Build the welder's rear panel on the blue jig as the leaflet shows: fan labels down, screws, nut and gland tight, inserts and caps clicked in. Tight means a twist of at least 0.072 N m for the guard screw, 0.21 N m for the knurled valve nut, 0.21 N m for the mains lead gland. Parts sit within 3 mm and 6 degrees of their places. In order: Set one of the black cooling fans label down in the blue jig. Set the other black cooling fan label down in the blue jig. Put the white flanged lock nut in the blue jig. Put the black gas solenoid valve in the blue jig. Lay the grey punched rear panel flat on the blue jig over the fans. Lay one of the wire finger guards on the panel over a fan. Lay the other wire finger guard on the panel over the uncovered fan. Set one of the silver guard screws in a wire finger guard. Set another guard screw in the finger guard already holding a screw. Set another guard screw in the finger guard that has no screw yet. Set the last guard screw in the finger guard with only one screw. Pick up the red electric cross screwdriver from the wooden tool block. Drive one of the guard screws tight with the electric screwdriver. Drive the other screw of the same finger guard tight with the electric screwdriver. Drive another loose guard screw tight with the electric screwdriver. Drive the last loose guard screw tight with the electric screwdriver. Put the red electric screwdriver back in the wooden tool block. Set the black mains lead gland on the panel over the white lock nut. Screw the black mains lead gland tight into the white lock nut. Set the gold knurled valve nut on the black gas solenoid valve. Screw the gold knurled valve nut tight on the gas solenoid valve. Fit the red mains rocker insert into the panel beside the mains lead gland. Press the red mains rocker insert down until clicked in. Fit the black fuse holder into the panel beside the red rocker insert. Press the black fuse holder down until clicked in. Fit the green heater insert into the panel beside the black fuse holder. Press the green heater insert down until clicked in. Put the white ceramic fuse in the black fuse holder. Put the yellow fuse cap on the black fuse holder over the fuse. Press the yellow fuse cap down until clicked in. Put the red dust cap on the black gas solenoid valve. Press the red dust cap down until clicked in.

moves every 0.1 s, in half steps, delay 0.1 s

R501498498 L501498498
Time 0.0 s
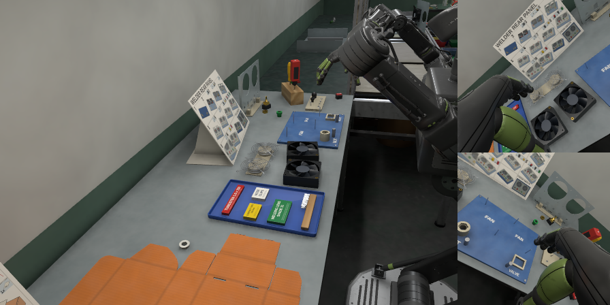C528 R627612616500600499408500538096t515488623i521606624m504606625r487607622l472604602e708611618 L584596537500600501592500461096t515512623i521394624m504394625r487393622l472396602e573555457

R501492498 L499492497
R499478497e500482500 L499478497e501482503
R499462497e500464500 L500462496e501464503
R499452497e500456500 L502454496e501454503
R502452496e500458500 L499454497e501456503
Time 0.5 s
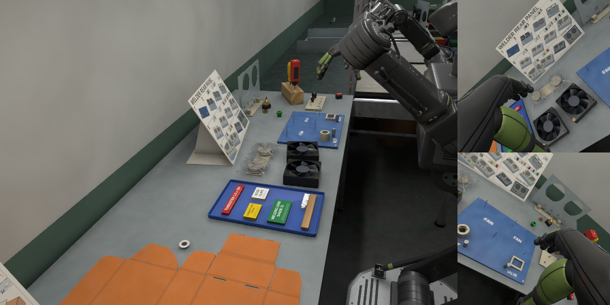C528 R627606616500600499408500538096t515488623i521606624m504606625r487607622l472604602e707607619 L584591537500600500592500461096t515512623i521394624m504394625r487393622l472396602e573551457

R502460496e503462497 L501460498e501458503
R501476498e506474496 L501476498e498470504
R501490498
hold
hold
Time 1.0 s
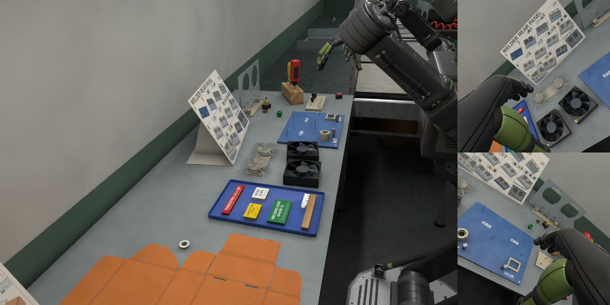C528 R627600616500600499408501538096t515488623i521606624m504606625r487607622l472604602e708599618 L584584537500600500592500461096t515512623i521394624m504394625r487393622l472396602e573542457

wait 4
R499498497
hold
R498500495497500501500
R498500495
R497502497497500501500e496508500
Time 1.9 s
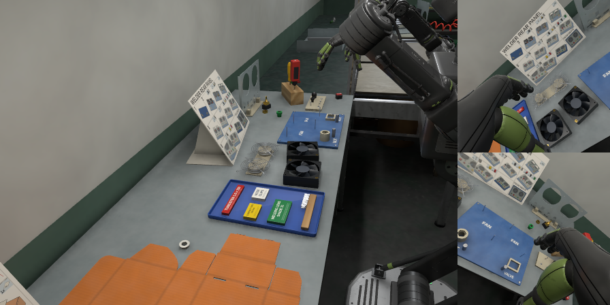C528 R627600616500600499408500538096t515488623i521606624m504606625r487607622l472604602e708599618 L584584537500600500592500461096t515512623i521394624m504394625r487393622l472396602e573542457

R497502497497500503500e496512500
R495500496497502503500e497512501
R494502493497500503500e496506500
R494502493497500503500e500510500
R494504493495500502500e497514501
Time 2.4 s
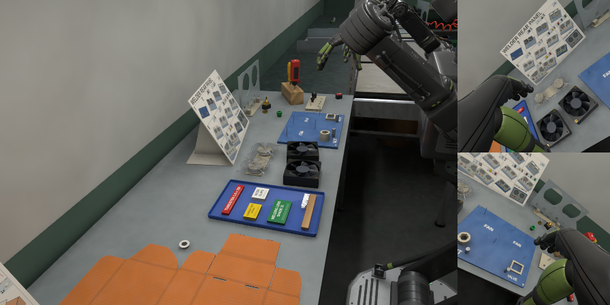C528 R626601615498600496408500539096t515488623i521606624m504606625r487607622l472604602e707601619 L584584537500600500592500461096t515512623i521394624m504394625r487393622l472396602e573542457

R493502492494500504500e493512501
R491504491494500504500e493512501
R489504491494500504500e493512501
R487504490494498504500e490512502
R485504489494498504500e488512503
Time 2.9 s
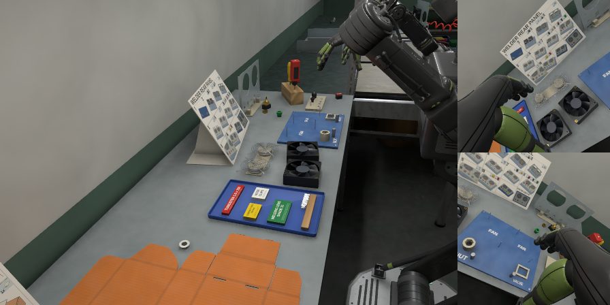C528 R623602614495599490408500539096t515488623i521606624m504606625r487607622l472604602e705604619 L584584537500600500592500461096t515512623i521394624m504394625r487393622l472396602e573543457

R484504486492498503500e485512504
R482502485492498503500e485510504
R481502485494496504500e485512504
R481502483494496504500e485514504
R480500482492496503500e480514506
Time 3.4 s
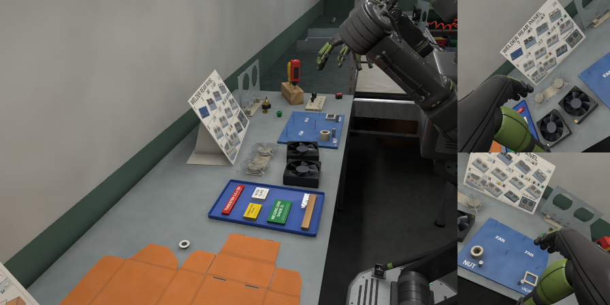C528 R619604611493598484407500537096t515488623i521606624m504606625r487607622l472604602e702606620 L584584537500600500592500461096t515512623i521394624m504394625r487393622l472396602e573542457

R479500479492496503500e480512506
R477498478494496504500e480510506
R476498476494494504500e475508506
R475496473495494502500e474508508
R473496472497494503500e473504507
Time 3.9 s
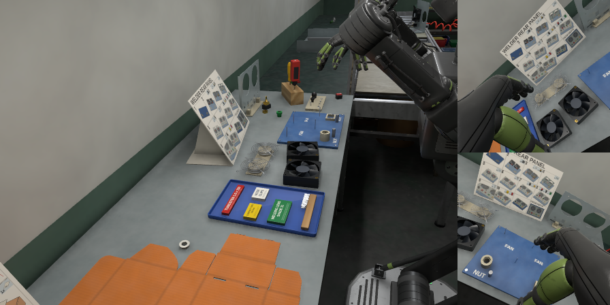C528 R613604606491597477406499533096t515488623i521606624m504606625r487607622l472604602e696608622 L584584537500600500592500461096t515512623i521394624m504394625r487393622l472396602e573543457

R473494472497492503500e473504507
R474494470497492503500e466504507
R474492470497494501500e468496507
R477492469500494500500e473490507
R477490469500494500500e477484507
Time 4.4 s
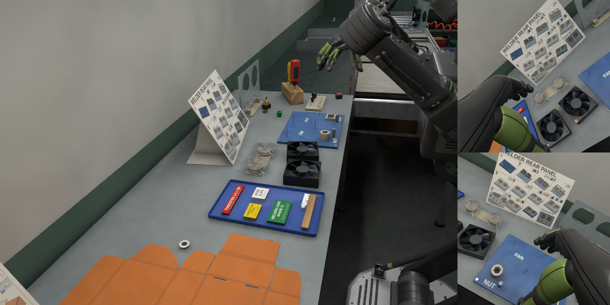C528 R606604599492596473404499528096t515488623i521606624m504606625r487607622l472604602e688607624 L584584537500600500592500461096t515512623i521394624m504394625r487393622l472396602e573542457

R477490469500494500500e475484506
R478490470500494500500e478482505
R480490471503494499500e478478505
R482490472504494500500e480474504
R483490475504496500500e483472503
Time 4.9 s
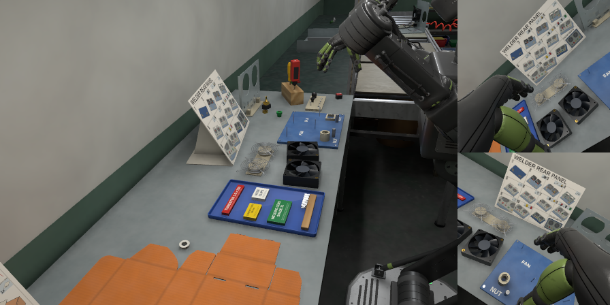C528 R599602592494596473402500522096t515488623i521606624m504606625r487607622l472604602e680602626 L584584537500600500592500461096t515512623i521394624m504394625r487393622l472396602e573542457

R487490476505498498500e483470503
R488490479505498498500e488466503
R489490480505498498500e488466501 Le499500502
R490490482507498499500e490466498
R491492485508500497500e494466499
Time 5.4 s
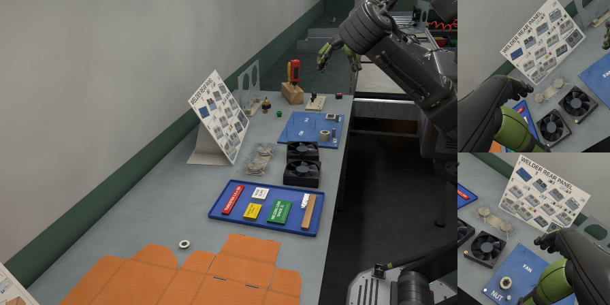C528 R595600587496597478402501520096t515488623i521606624m504606625r487607622l472604602e676594626 L584584537500600500592500461096t515512623i521394624m504394625r487393622l472396602e573542457

R493490490508502497500e495464498
R495490491508502497500e499464497
R496492494507504499500e502468496
R497492497507504499500e502466495 L502498496
R499492497508504497500e502466495
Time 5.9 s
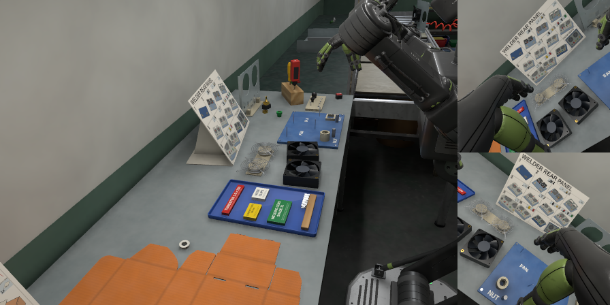C528 R593598585498599484402502521096t515488623i521606624m504606625r487607622l472604602e674585626 L584584537500600500592500461096t515512623i521394624m504394625r487393622l472396602e573543457

R500490500508506497500e504470495
R501492503507506499500e507472494
R502492505507506499500e510472493
R504492506507506499500e510474493
R504492506507508499500e510476493
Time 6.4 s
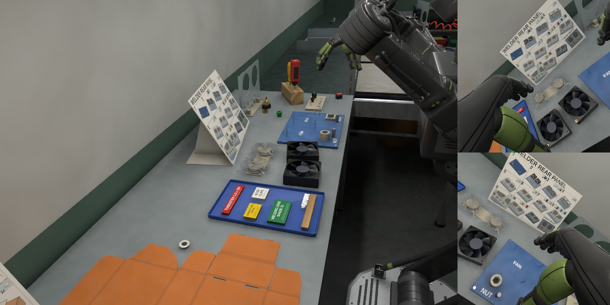C528 R593597587500600491403502526096t515488623i521606624m504606625r487607622l472604602e675576624 L584584537500600500592500461096t515512623i521394624m504394625r487393622l472396602e573542457

R504492506506508501500e510478493
R506492507504506500500e512480492
R505492509504506500500e510484493
R505492509504506500500e510484493
R506492507504506500500e510484493
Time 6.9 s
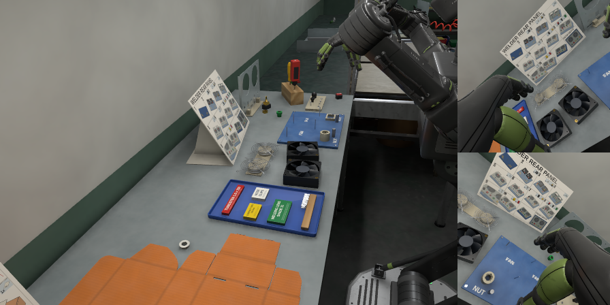C528 R594596590500600495405501532096t515488623i521606624m504606625r487607622l472604602e678571622 L584584537501600500592500461096t515512623i521394624m504394625r487393622l472396602e573543457

R506494507504506500500e510486493
R505494504e509490495
R505494504503504499500e508492497
R505494504502504501500e506492496
R504496502502504501500e505496498
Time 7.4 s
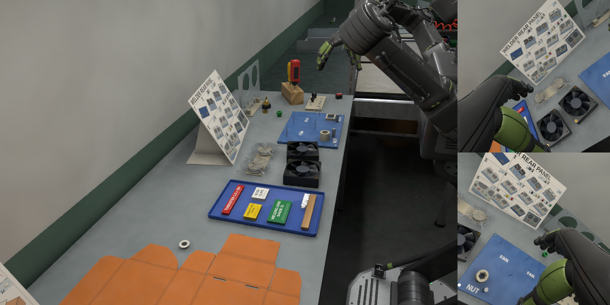C528 R595594592500600498407501537096t515488623i521606624m504606625r487607622l472604602e681567621 L584584537500600500592500461096t515512623i521394624m504394625r487393622l472396602e573543457

R502496501e503496497
R503498499
hold
hold
hold
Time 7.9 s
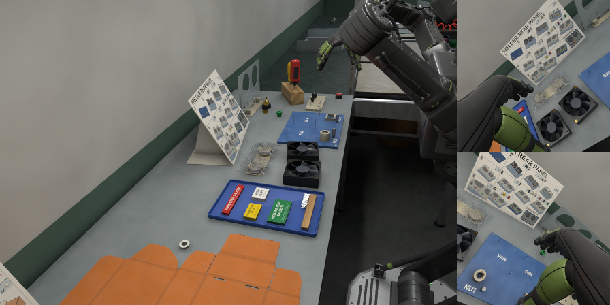C528 R595594593500600499408500538096t515488623i521606624m504606625r487607622l472604602e682566620 L584584537500600500592500461096t515512623i521394624m504394625r487393622l472396602e573543457

hold
hold
R502496495
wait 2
R502496496
Lt500501499i500498499
Lt500508497i500491496m500495498r500498499
Lt499515492i500484491m500490494r500492495l499495497
Lt501520487i500478485m500481487r500485490l499489492
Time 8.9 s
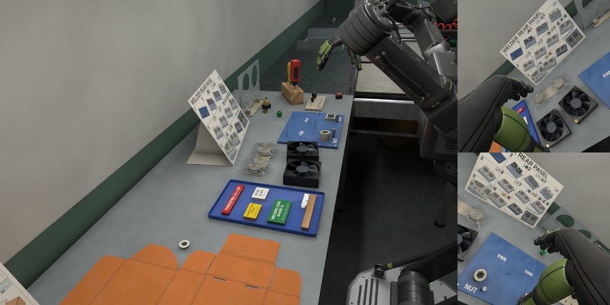C528 R596594593500600499408500538096t515488623i521606624m504606625r487607622l472604602e682566620 L584584537500600500592500461096t515514622i521394624m504393625r487393621l472396602e573543457

Lt501517487m500481486r500483488l498482484
Lt499510491i500490490m500487490l499487487
Lt499506494i500495494m500494494r500492494
Lr500494495l499495495
Lt500499500i500501501m500501501r500498498l500498498
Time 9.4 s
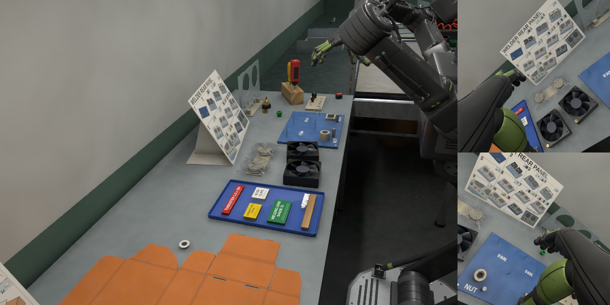C528 R596594593500600499408500538096t515488623i521606624m504606625r487607622l472604602e682566620 L584584537500600500592500461096t515536607i521371608m504371609r487373608l470378587e573543457

L495500491t500495504i500505504m500504504r500504503l501501502
L486500483
L470520469t500496504i500504503m500504503l501503504
L457548454500498500500t500497502m500501500r500501501
L450570446t501486508i500508505m500504502
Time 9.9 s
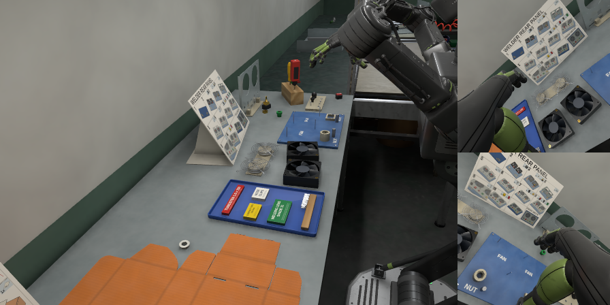C528 R596594593500600499408500538096t515488623i521606624m504606625r487607622l472604602e682566620 L581586534500600501592500461096t515532610i521375611m504374612r487375609l470378588e571544453

L446576445t500498501i500501500m500501500
L445578446500498500500t500490505i500506503m500504502e471546443
L446580445t500507496i500496498m500499500
L448580445t500506497
L448580445
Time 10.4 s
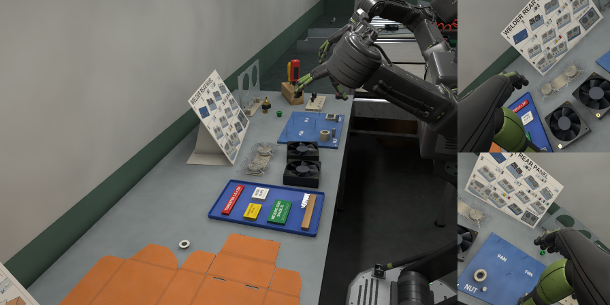C528 R595594593500600499408500538096t515488623i521606624m504606625r487607622l472604602e682566620 L566606520500600501593500463096t515523616i521380614m504378614r487375610l471379589e562557437

L446578445500498500500
L444578444
L445578446e502550444
L447580447497498501500
L448578445
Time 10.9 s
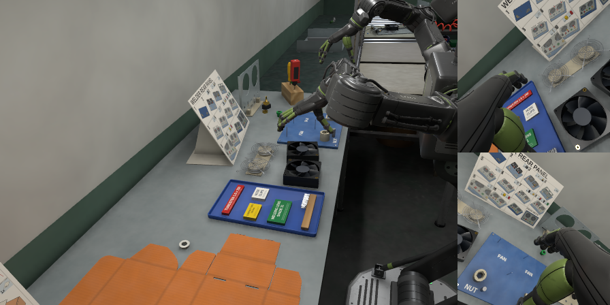C528 R595594593500600499408500538096t515488623i521606624m504606625r487607622l472604602e682566620 L551628506501600501593500464096t515531612i521376612m504376613r487375610l471379589e560573421

L446580445
L445578446502498501500
L448574450
L460560458
L474542470e508514482
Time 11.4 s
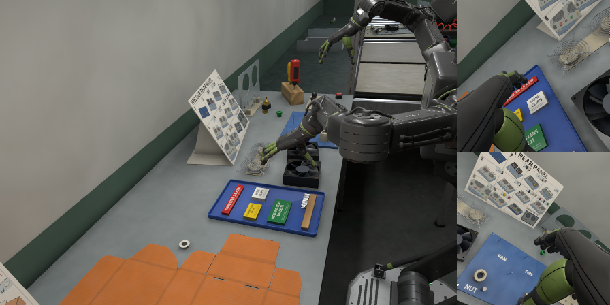C528 R595594593500600499408500538096t515488623i521606624m504606625r487607622l472604602e682566620 L536649493500600500594500465096t515531612i521376612m504376613r487375610l471379589e563587407

L485520484499498502500e502504495
L494506493
hold
hold
hold
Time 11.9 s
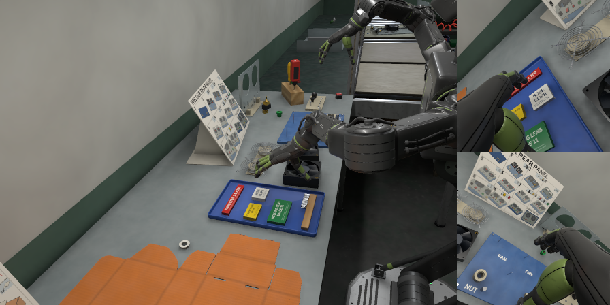C528 R596594593500600499408500538096t515488623i521606624m504606625r487607622l472604602e682566620 L532656489500600500594500466096t515531612i521376612m504376613r487375610l471379589e564589405

hold
hold
L503496499
hold
L503496499
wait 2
B500499500
B499492501
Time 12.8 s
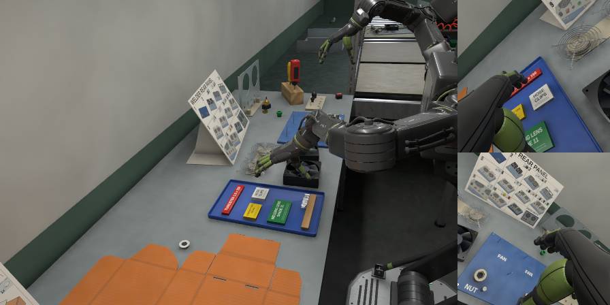C528 R596594593500600499408500538096t515488623i521606624m504606625r487607622l472604602e682566620 L532655489500600500594500466096t515531612i521376612m504376613r487375610l471379589e564589405

B497480503
B496466506
B494455507
B493448508
B493446509
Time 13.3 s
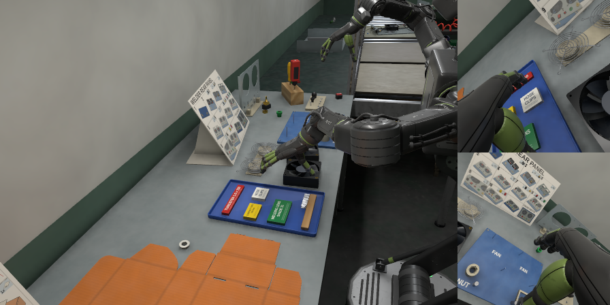C528 R600594602500600499407500537096t515488623i521606624m504606625r487607622l472604602e687567632 L538655497500600500595500467096t515531612i521376612m504376613r487375610l471379589e571589415

B494448509
B494452508
B495461506
B497473504
B499487502
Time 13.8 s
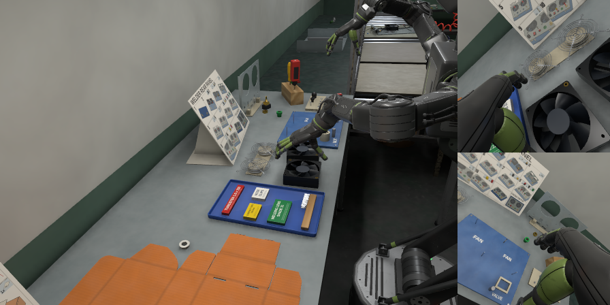C528 R610594625500600499406500534096t515488623i521606624m504606625r487607622l472604602e695566656 L552655518500600499595500470096t515531612i521376612m504376613r487375610l471379589e587589435

hold
hold
hold
hold
hold
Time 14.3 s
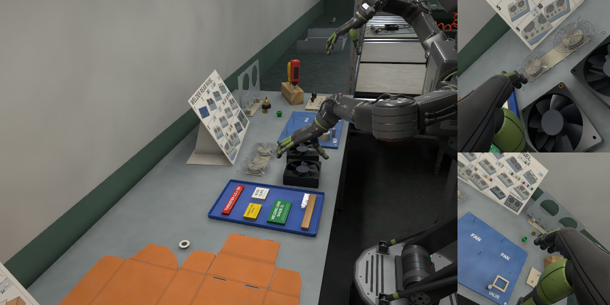C528 R611593626500600499406500534096t515488623i521606624m504606625r487607622l472604602e696566659 L552656519500600500596500471096t515531612i521376612m504376613r487375610l471379589e589589438

hold
hold
hold
L501510498
L501524498
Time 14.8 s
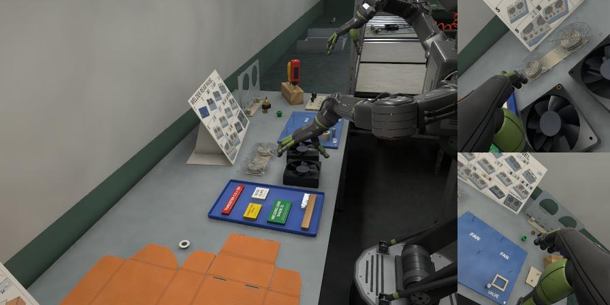C528 R611594627500600499406500534096t515488623i521606624m504606625r487607622l472604602e696566659 L553655520500600499596500470096t515531612i521376612m504376613r487375610l471379589e589589438

L500534500
L500538500
L502542501
L500540500
L500534500
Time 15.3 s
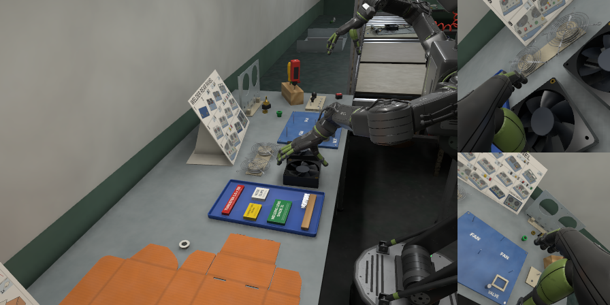C528 R611594627500600499406500534096t515488623i521606624m504606625r487607622l472604602e696566659 L553664520500600499596500470096t515531612i521376612m504376613r487375610l471379589e587593439

L500526500503500499500
L503514499
hold
hold
Lt500495503i500505504m500504504r500505504l501505505
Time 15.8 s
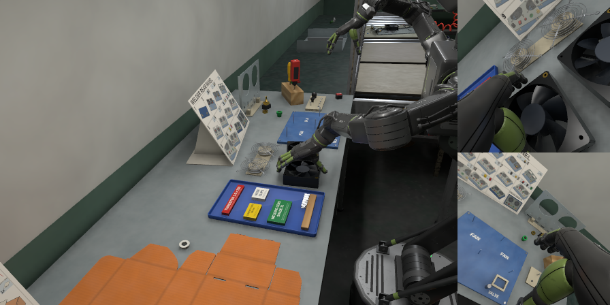C528 R611594627500600499406500534096t515488623i521606624m504606625r487607622l472604602e696566659 L552670521501600501596500471096t515531612i521376612m504376613r487375610l471379589e587596440

hold
Li500505504m500505504r500505504l501505505
Lt500503499i500506504m500506504r500505504l500505504
Lt500503498i500506504m500506504r500505503l500505504
Lt500503498i500506504m500505504r500505503l500505504
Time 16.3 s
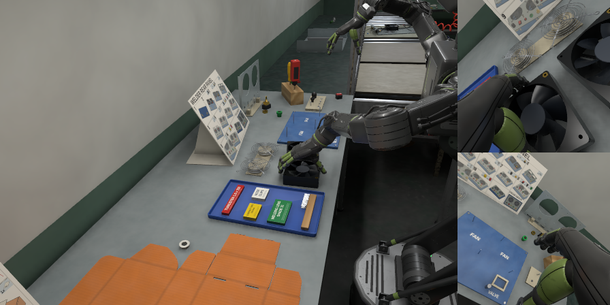C528 R611594627500600499406500534096t515488623i521606624m504606625r487607622l472604602e696566659 L552670521501600501596500471096t515528614i521382617m504382618r487381615l472386595e587596440

Li500506503m500505503r500505503l500505504
Li500501500m500506503r500504503l500505503
Lm500506503r500505503l500506504
Lm500505503r500505503l500505503
Lm500501500r500505502l500501501
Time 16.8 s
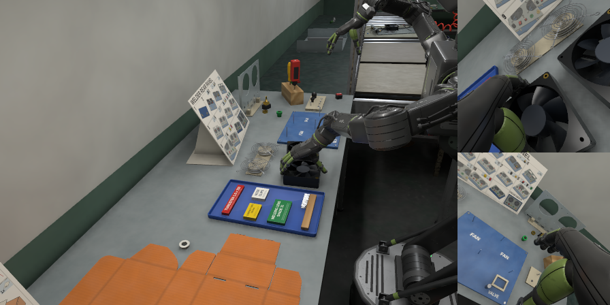C528 R611594627500600499406500534096t515488623i521606624m504606625r487607622l472604602e696566659 L552670521500600501596500471096t515530612i521387620m504390624r488389619l472394601e587596440

Lt500496503i500503502m500501500r500503501
Lt500491505i500506502m500503499
Lt500488506i500508502m500504500r500502501
Li500506502r500503501
Lt500491504i500507503m500508502r500505501l500503502
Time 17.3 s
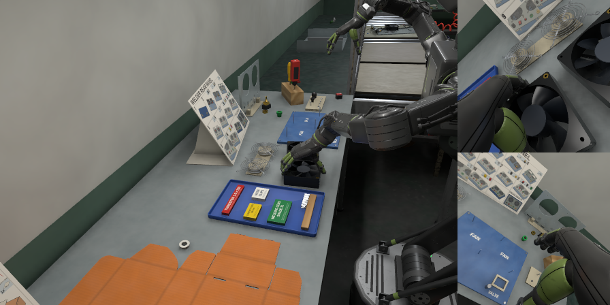C528 R611594627500600499406500534096t515488623i521606624m504606625r487607622l472604602e696566659 L552670521501600501596500470096t515525616i521390621m504391624r488391621l472395602e587596440

Lt498493503i500508504r500506502
Lm500509502
Lt496494502l501501501
L501490498
Re502500501 L500472500e500480500
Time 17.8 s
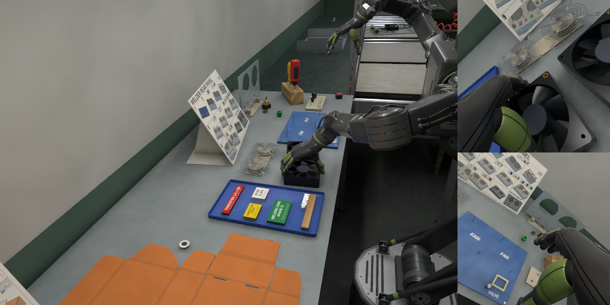C528 R611594627500600499406500534096t515488623i521606624m504606625r487607622l472604602e696566659 L552670521500600501596500470096t517523617i521388621m504392624r487392621l472397603e587596440

L501444507t495495501i500510503r501506501
L504418520
L509416544
L512438574e468468565
L515464597500502500500e460474592
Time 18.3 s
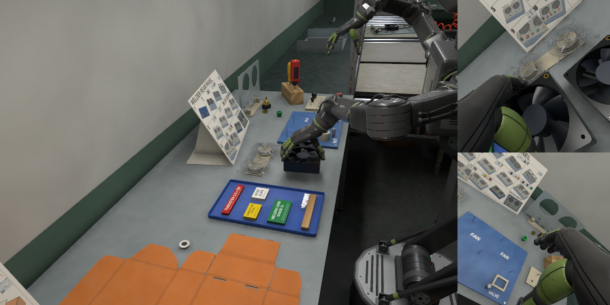C528 R611594627500600499406500534096t515488623i521606624m504606625r487607622l472604602e696566659 L553656525500600501596500471096t516523617i521390621m504392625r487392621l473397603e586589442

L517480607
L519488608499502502500
L521492608499504502500t495496501m501509502l499500500
L520492606e484496612
L518490605502502501500e492498609
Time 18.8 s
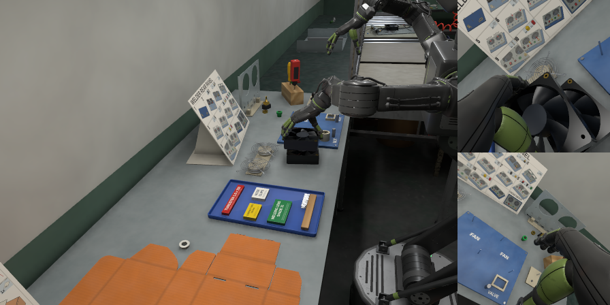C528 R611594627500600499406500534096t515488623i521606624m504606625r487607622l472604602e696566659 L557651553500600500595500469096t516523617i521390621m504392625r488392621l472397603e577586469

L517488607502502501500e500498606
L518492605e507504604
L518492605502504501500e514506603
L520490606e521506602
L517492602e529508601
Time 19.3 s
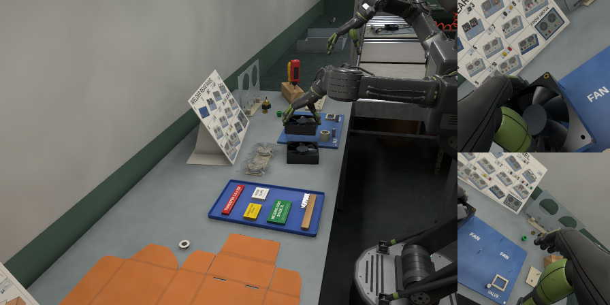C528 R611594627500600499406500534096t515488623i521606624m504606625r487607622l472604602e696566659 L562650583501600500594499467096t516523617i521390621m504392625r488392621l472398603e577586498

L518496596501502503500e534514595
L514504575t496496501r501507502l499499500e529534575
L511512549502502501500e519544544
L503514521e508538521
L500506504
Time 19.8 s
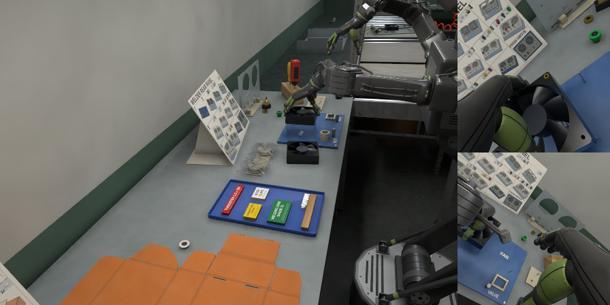C528 R611594627500600499406500534096t515488623i521606624m504606625r487607622l472604602e696566659 L567651606501600500594499465096t516523617i521390621m504392625r488392621l472397603e584592519

hold
hold
hold
hold
hold
